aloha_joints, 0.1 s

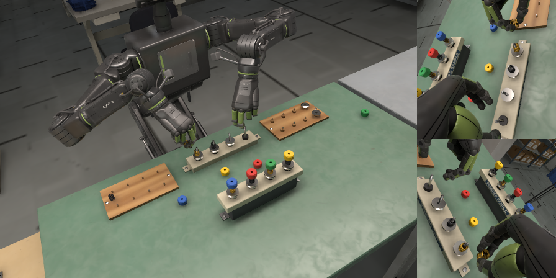R joints 80 55 -53 117 77 -87 32, 462 -196 112, -1 0 -100, 90 43 -1, 6, tips 14 37 124, 24 57 125, 6 58 125, -10 42 56, -22 41 51. L joints 107 21 -88 86 100 -77 17, 485 4 119, -18 17 -97, -62 75 25, 40, tips 15 -19 124, 24 -74 126, 6 -74 125, -10 -41 65, -22 -39 58. Torso joints 277. Base. Camera 1113 -468 743, -65 35 -67, 55 83 -10
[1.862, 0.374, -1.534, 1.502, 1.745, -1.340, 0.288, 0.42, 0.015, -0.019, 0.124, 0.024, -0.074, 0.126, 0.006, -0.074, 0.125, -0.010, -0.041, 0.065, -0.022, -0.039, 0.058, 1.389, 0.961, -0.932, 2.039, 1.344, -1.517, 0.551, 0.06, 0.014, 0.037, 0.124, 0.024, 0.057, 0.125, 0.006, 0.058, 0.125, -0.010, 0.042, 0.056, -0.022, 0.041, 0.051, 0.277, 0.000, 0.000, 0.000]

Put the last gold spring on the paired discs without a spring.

[1.855, 0.525, -1.545, 1.599, 1.755, -1.312, 0.231, 0.42, 0.015, -0.019, 0.124, 0.024, -0.075, 0.126, 0.006, -0.075, 0.125, -0.010, -0.040, 0.065, -0.021, -0.039, 0.059, 1.423, 0.812, -0.968, 2.001, 1.306, -1.540, 0.589, 0.00, 0.018, 0.052, 0.118, 0.022, 0.048, 0.121, 0.006, 0.050, 0.121, -0.010, 0.042, 0.056, -0.021, 0.041, 0.051, 0.277, 0.000, 0.000, 0.000]
